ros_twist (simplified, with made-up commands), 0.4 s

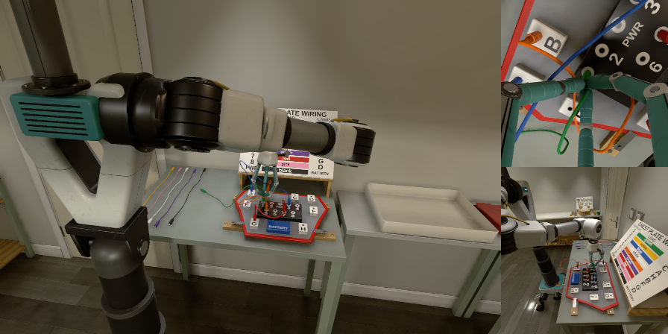R 532 -290 940, 3 7 -100, -100 0 -3, 3, tips 0 -6 199, 8 5 200, -6 6 200. Base. Camera -415 -365 1549, 88 12 -46, 14 -99 2

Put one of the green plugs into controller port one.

twist: {linear: {x: 0.002, y: 0.000, z: -0.003}, angular: {x: -0.09, y: 0.04, z: 0.00}}
gripper: {position: 0.000}
thumb: {thumb_x: 0.000, thumb_y: -0.008, thumb_z: 0.003}
index: {index_x: 0.000, index_y: 0.000, index_z: 0.000}
middle: {middle_x: -0.012, middle_y: -0.007, middle_z: 0.001}
cmd_vel: {linear: {x: 0.000, y: 0.000}, angular: {z: 0.000}}
